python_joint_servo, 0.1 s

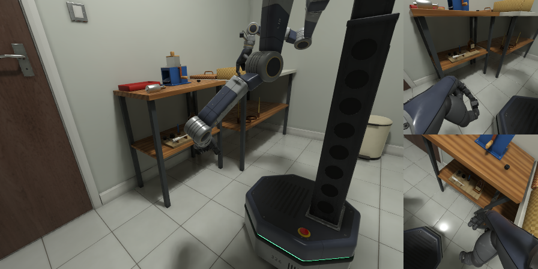R joints 56 53 -83 98 55 -89 37, 429 -188 872, -47 12 -88, 88 7 -46, 59, tips 15 10 124, 24 84 125, 6 84 125, -10 40 66, -21 39 60. L joints 57 15 11 37 36 -85 -90, 279 317 590, -20 -54 -82, -94 35 0, 13, tips 16 -27 124, 15 -65 125, 7 -45 63, -10 -43 56, -22 -42 51. Torso joints 598. Base. Camera -163 866 950, 64 -67 -37, -74 -67 -6
right.servo_j([0.986, 0.933, -1.445, 1.716, 0.962, -1.545, 0.638])
right.gripper.move(0.059)
right.move_thumb(0.015, 0.010, 0.124)
right.move_index(0.024, 0.084, 0.125)
right.move_middle(0.006, 0.084, 0.125)
right.move_ring(-0.010, 0.040, 0.066)
right.move_little(-0.021, 0.039, 0.060)
left.servo_j([0.987, 0.258, 0.200, 0.639, 0.630, -1.485, -1.565])
left.gripper.move(0.013)
left.move_thumb(0.016, -0.027, 0.124)
left.move_index(0.015, -0.065, 0.125)
left.move_middle(0.007, -0.045, 0.063)
left.move_ring(-0.010, -0.043, 0.056)
left.move_little(-0.022, -0.042, 0.051)
torso.move(0.598)
base.move(0.000, 0.000, 0.000)

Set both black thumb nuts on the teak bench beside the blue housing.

right.servo_j([0.989, 0.925, -1.455, 1.710, 0.953, -1.535, 0.634])
right.gripper.move(0.060)
right.move_thumb(0.015, 0.009, 0.124)
left.servo_j([0.993, 0.272, 0.199, 0.602, 0.627, -1.469, -1.579])
left.gripper.move(0.000)
left.move_thumb(0.017, -0.041, 0.121)
left.move_index(0.017, -0.052, 0.121)
left.move_ring(-0.010, -0.043, 0.055)
left.move_little(-0.021, -0.041, 0.051)
torso.move(0.622)
